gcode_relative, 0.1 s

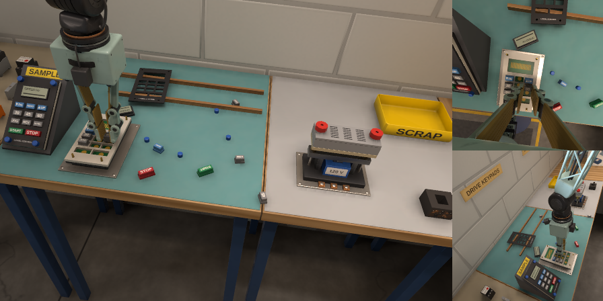R 587 -115 72, 0 0 -100, 0 -100 0, 21. Camera -35 -448 669, 71 5 -70, 13 -99 6

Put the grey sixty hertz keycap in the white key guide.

G91 G1 X0.2 Y0.2 Z-2.4 A0.0 B0.0 C0.0 S15.5
